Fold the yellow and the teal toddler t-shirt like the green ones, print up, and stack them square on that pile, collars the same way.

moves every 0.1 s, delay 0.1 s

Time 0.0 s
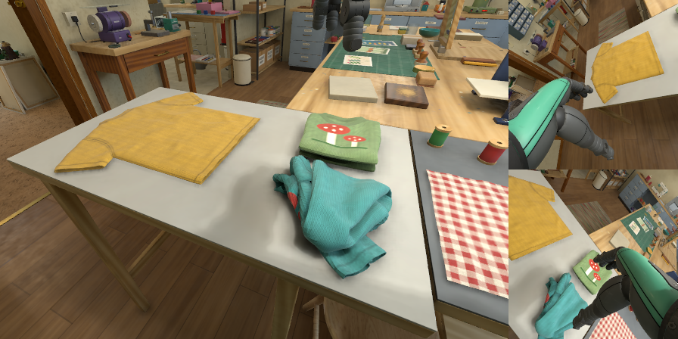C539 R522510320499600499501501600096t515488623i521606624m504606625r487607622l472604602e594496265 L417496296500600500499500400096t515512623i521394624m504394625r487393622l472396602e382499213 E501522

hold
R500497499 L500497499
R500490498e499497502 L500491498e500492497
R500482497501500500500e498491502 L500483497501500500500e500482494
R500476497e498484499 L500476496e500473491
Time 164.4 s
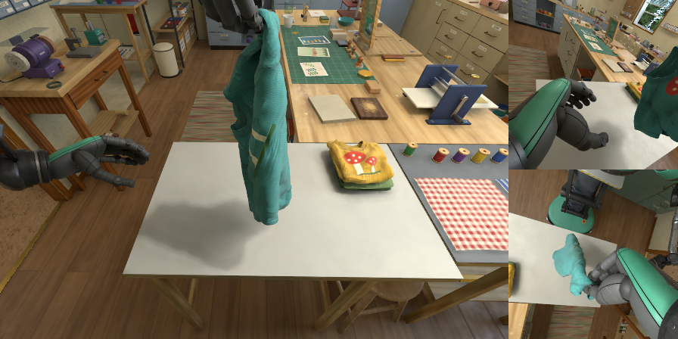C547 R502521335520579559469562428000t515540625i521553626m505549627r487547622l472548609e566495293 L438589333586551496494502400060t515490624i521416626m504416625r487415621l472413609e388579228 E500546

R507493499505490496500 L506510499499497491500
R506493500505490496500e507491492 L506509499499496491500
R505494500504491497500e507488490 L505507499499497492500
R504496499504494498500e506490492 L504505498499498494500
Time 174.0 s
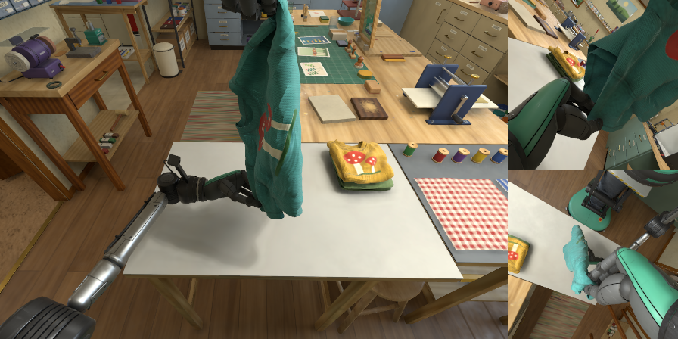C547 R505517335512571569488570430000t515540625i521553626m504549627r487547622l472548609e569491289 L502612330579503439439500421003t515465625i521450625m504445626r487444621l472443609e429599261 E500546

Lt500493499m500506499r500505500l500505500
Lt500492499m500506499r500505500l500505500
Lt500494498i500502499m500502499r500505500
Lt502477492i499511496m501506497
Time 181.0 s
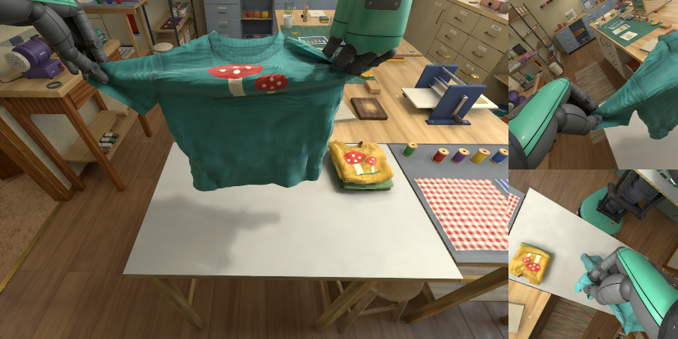C547 R540535339511571569488570430000t515540625i521553626m504549627r487547622l472548609e600504282 L441539338520597515498516401000t516460625i522448626m504454624r487453622l472451609e380549261 E500546

R504503500 L499490501502497505500
R503501500
L498498500
hold
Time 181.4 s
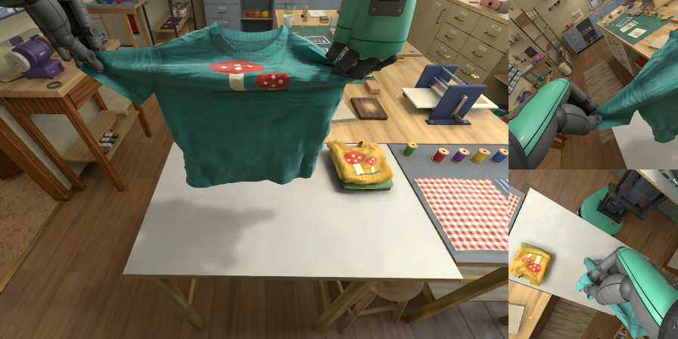C547 R541536339511571569488570430000t515540625i521553626m504549627r487547622l472548609e602505281 L440536338514597518501518402000t516460625i522448626m504454624r487453622l472451609e382548266 E500546

hold
L499500500
hold
hold
hold
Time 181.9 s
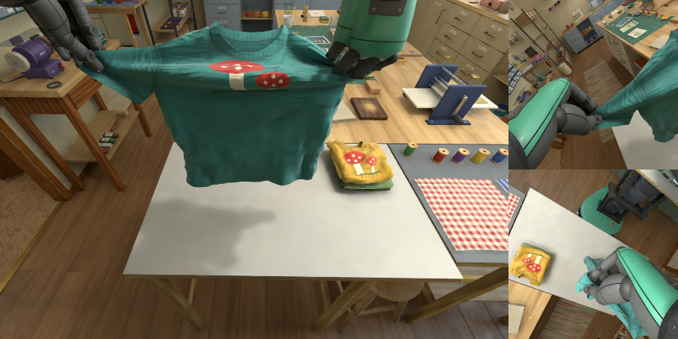C547 R541536339511571569488570430000t515540625i521553626m504549627r487547622l472548609e602505281 L440536338514597518501518402000t516460625i522448626m504454624r487453622l472451609e382548266 E500546

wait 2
R502500501 L499500501
R501501504501500499500 L499501504
R501502509502500499500 L498502509501500500500
R500503515503500499500 L498503515502500500500
R500504519503501499500 L498504519503500500500
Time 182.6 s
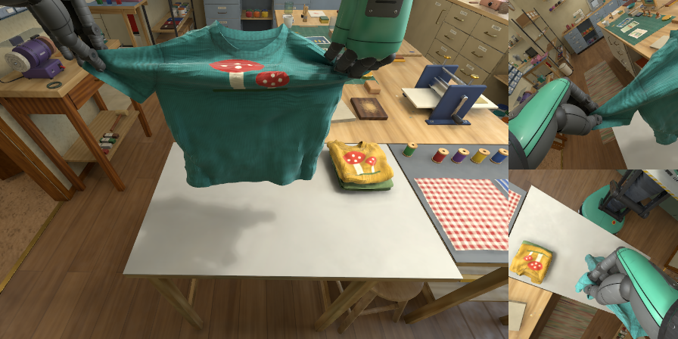C547 R541537341511570571488572431000t515540625i521553626m504549627r487547622l472548609e601505282 L440536341514597519501519402000t516460625i522448626m504454624r487453622l472451609e383548266 E500546

R499505523504501499500 L498505523504500500500
R499506525504500499500 L498506525504500500500
R499506526505500499500 L498507526504501500500
R499506526505500499500e491500507 L498507525505500500500
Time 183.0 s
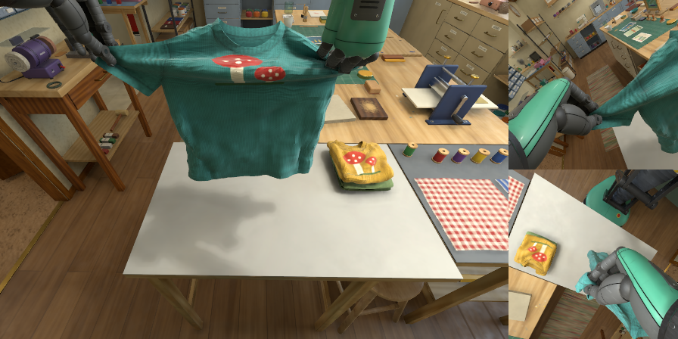C547 R541539350512566574489575435000t515540625i521553626m504549627r487547622l472548609e599506285 L440538350513596523501523403000t516460625i522448626m504454624r487453622l472451609e385550269 E500546

R499506526505500499500e491499506 L498507525505500500500
R498507526505500499500 L497507525505500499500
R499508526505500499500 L497508526505500499500
R499508526505500498500 L498508526505500500500
